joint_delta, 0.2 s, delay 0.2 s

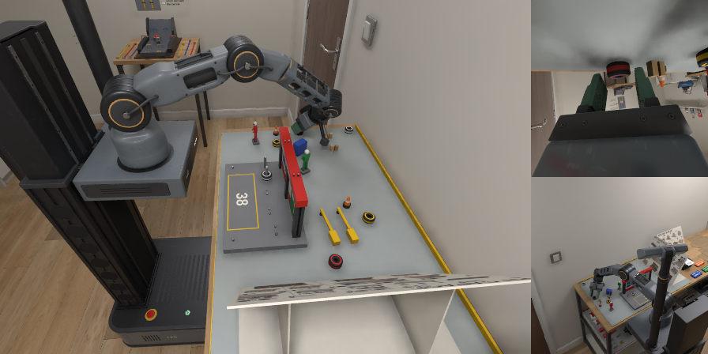R joints -15 69 58 38 75 50, 560 250 40, -40 50 -76, -79 -62 0, 45. Torso joints 572. Base. Camera 375 -661 609, 4 74 -67, 100 -5 1

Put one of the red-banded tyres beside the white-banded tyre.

R495504507504489496500 B500500500
